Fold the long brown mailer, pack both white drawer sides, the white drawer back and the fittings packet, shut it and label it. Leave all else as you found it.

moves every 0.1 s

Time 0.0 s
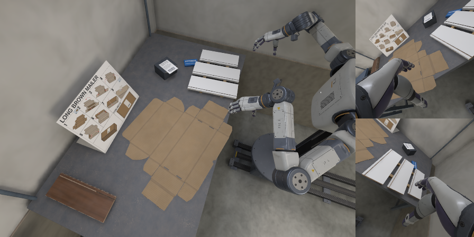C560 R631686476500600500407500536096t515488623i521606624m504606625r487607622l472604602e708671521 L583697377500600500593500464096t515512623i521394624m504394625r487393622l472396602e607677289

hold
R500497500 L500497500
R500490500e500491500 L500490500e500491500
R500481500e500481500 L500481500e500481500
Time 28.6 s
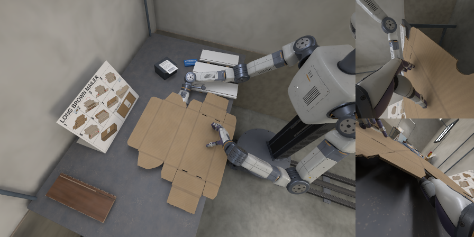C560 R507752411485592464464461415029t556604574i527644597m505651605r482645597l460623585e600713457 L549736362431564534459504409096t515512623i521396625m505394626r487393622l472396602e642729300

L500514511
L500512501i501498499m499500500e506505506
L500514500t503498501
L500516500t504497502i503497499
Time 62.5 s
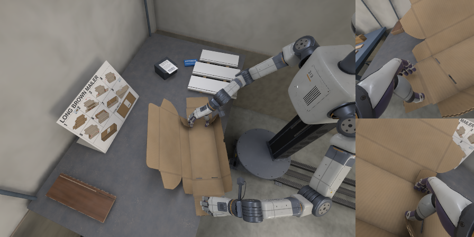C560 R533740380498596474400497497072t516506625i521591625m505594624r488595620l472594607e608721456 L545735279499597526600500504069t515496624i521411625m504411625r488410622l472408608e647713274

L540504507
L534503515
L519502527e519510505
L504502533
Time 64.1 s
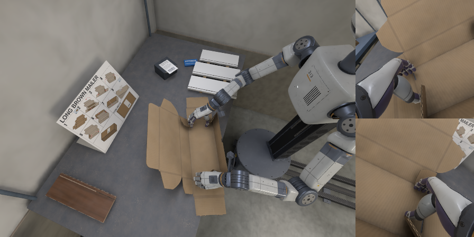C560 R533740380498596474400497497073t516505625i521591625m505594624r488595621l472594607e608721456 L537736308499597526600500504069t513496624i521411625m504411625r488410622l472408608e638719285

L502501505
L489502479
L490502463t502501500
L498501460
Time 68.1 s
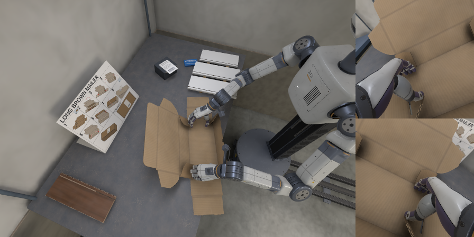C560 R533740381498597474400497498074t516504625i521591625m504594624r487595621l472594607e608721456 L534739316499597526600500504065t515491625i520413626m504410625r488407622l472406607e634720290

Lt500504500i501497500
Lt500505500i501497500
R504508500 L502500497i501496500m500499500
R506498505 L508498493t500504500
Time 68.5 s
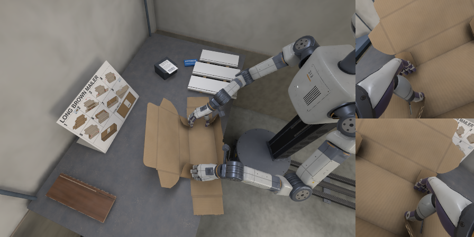C560 R533740381498597474400498497074t516504625i521591625m504595624r487596621l472594607e608721456 L534739315499597526600500504069t515494625i521411626m504409625r488407622l472406607e635720289

R506493511 L510497487
R504493518 L507497482
R501495521 L504498479
R500499522 L501499478
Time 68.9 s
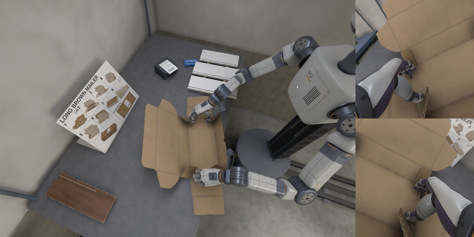C560 R535738387501597474400500497073t515503625i521591625m504592625r487593621l472594607e609721461 L537737309499597526600500504072t515496625i521409626m504409625r488407622l472406607e638719285

R499499521 L500500478
R499499522 L500499478t501500500i499500500
R500499521 L500499478t501499500i500501500
R500499522t500498500i500501500 L500498479t500498500
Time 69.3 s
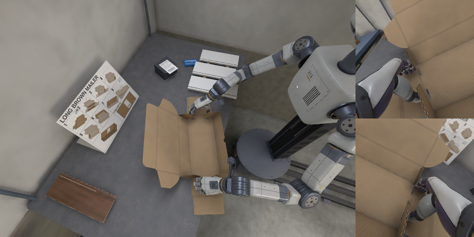C560 R535738396502596474400501497074t515503625i521591625m504592625r487593621l472594607e611721468 L537737299499597526600500504072t515496625i521409626m504408625r488407622l472406607e639717282

R499497524 L501497477t500503499i500499499m500499500
R499493526e504493522 L501493473
R499491529 L501491471i500498500
R499490530 L501490471t500501500
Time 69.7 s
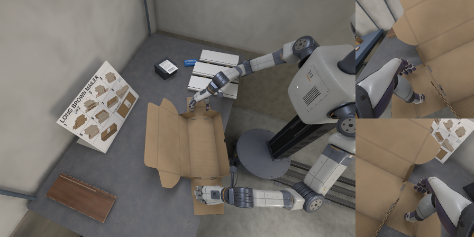C560 R535735407501596474400501497076t515501625i521592625m504592625r487593621l472594607e613718476 L537734289499597526600500504076t515499624i521408625m504408625r488407622l472406607e640713278

R500484526 L501484474
R500474519 L500474481
R500474511 L500474488
R500486505 L500486495
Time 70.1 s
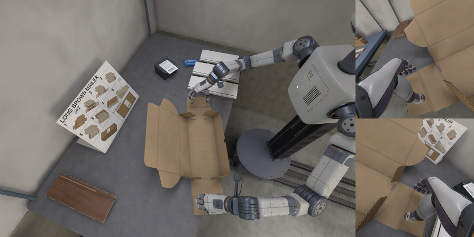C560 R535726415501596474400501497076t515501625i521592625m504592625r487593621l472594607e613715482 L537726280499597526600500504076t515499624i521407626m504408625r488407622l472406607e638708274

L500497499l501501500
hold
hold
Ll500501501
hold
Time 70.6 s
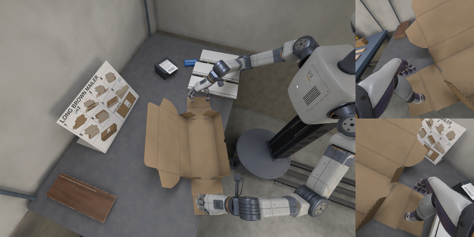C560 R535725416502596474400501497076t515501625i521592625m504592625r487593621l472594607e613714482 L537725280499597526600500504076t515499624i521407626m504408625r488407622l473407608e638708274

R501499499 L501500501
R502498499 L501499501l500498499
L501499500
hold
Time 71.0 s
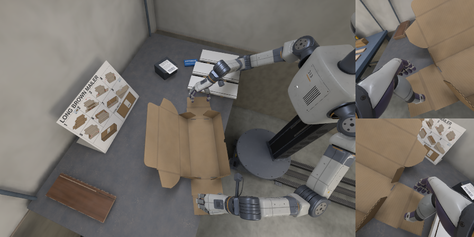C560 R535725415502596474400501497076t515501625i521592625m504592625r487593621l472594607e613714482 L538724280499597526600500504076t515499624i521407626m504408625r488407622l473408608e638708274

Ll499498499
hold
R500493497501495501500t500498500i500502500m500502500r500501500l500502499 L502499498500505499500t500489500i500510500m500511500r500511500l499511501
R501477490504485504500 L508497492499514497500t500488500i500511500m500512500r500512500l499512501
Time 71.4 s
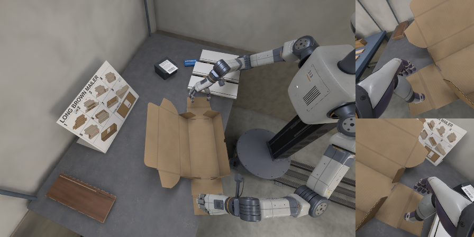C560 R535723415502597475400500492078t515500625i521593625m504593625r487594621l473594607e612714482 L538724280502597526600499499066t515494625i521413626m504413625r488413622l473415610e638708274

R501468479506477507500 L513495487499521495500t500488500i500511500m500512500r500512500l500511500
R501471468507473508500 L514494486499524493500t500489500i500511500m500512500r500512500l500508499
R501482460507473507500 L514494486499525493500t500490500i500511500m500505500r500505500l500504500
R500491457507474507500 L514494487498525493500i500505500m500505500r500505500l500503500
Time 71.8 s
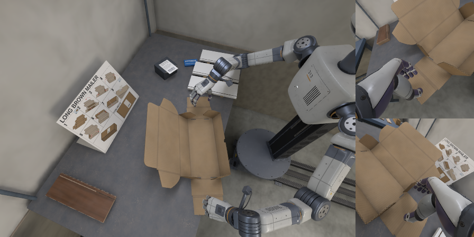C560 R536713401499599485411492455080t515499625i521594625m504594625r487594621l473594607e603708478 L545722274519596520593489466039t515480624i521427626m504425625r488425622l472425609e633700271

R500497455506473507500 L515494487498525493500t500497500i500504500m500503500r500503500
R501499455506473507500 L514494487498525493500i500503500m500501500l500501500
R501500455506474508500 L515497487501520499500t500494499i500506499m500503500
R501500455506474508500 L517503489505510510500t500499500i500500499m500501500
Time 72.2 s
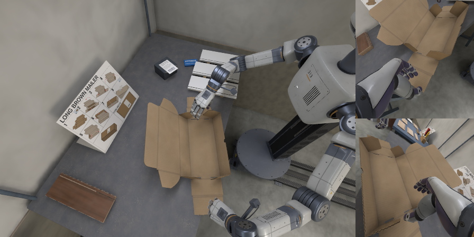C560 R535713383492599493436490424080t515499625i521594625m504594625r487594621l473594608e596704467 L551720268527595513578486439031t515476624i521431625m504428625r488428622l472426609e628692270

R502500455507474508500 L520508488509502519500i500499500
R503499455507474508500 L520509488511498523500
R502503456506474507500 L519509489512497524500
R501511458506474507500 L518510490512498524500e540531505
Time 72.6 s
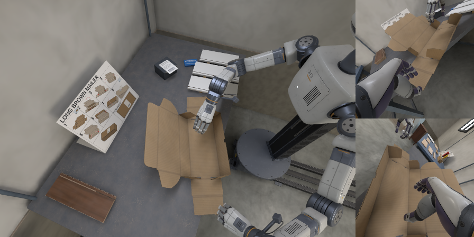C560 R536713364484599499470494405080t515499625i521594625m504594625r487594621l473594608e589698454 L558724264495596528578521441033t515477624i521429626m504428625r488428622l472426609e646703266

R501521464506474507500 L517513491512498523500
R501532473506475507500 L515516493512498523500
R501541479505480506500 L512519495511498523500
R501548483502490503500 L507521498511498523500
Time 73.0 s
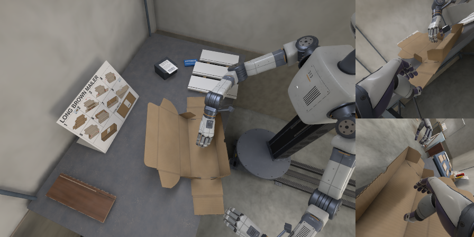C560 R536727353475597500501501400080t515499625i521594625m504594625r487594621l473594608e588698444 L563730262463583542566555449033t515477624i521429626m504428625r488428622l472426609e658715272

R500543486500497501500 L502522501511498523500
R500525493 L499523503512498523500
L498519503509498519500
L499510503505499510500
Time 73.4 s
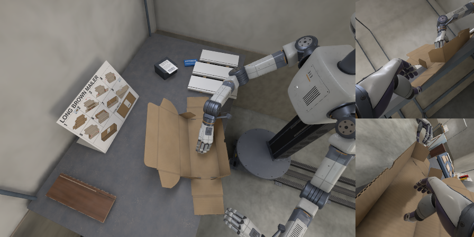C560 R536736350475597500502500400080t515499625i521594625m504594625r487594621l473594608e591702440 L562737263440562551548579460033t515477624i521429626m504428625r488428622l472426609e657724282

L499501501501500503500
hold
hold
R500507500 L494508505
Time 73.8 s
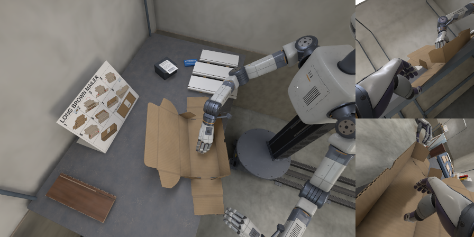C560 R536736350475597500502500400080t515499625i521594625m504594625r487594621l473594608e591702440 L561737263440561551547579460033t515477624i521429626m504428625r488428622l472426609e656724283

R500514500 L489515511
R500519500 L484517515
R499517500 L482513516
R500511500 L480506517
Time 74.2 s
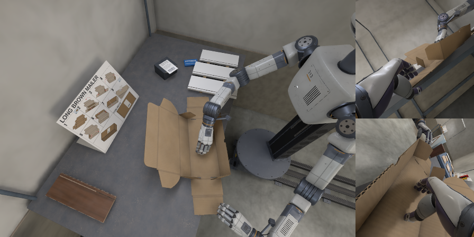C560 R536741350474597498502499400080t515499624i520593625m504594625r487594621l473594608e592704440 L555743270440561551547579460033t515477624i521429626m504428625r488428622l472426609e652725286

R500511501502500500500 L480501516
L485490510
L493480505
Ri502502500 L498474504
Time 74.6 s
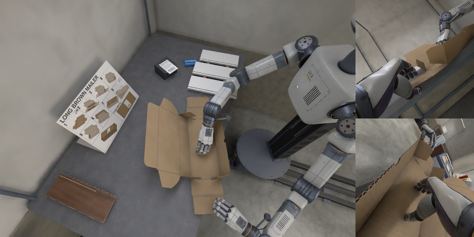C560 R536741350474597498502499400080t514499624i519593625m504594625r487594621l473594608e592704440 L551737274440561551547579460034t515478625i521429626m504428625r488428622l472426609e649726288

Rt501501500i503502500 L498473506
L495474508
L493475510500501500500
Ri503503501 L492476511500502500500
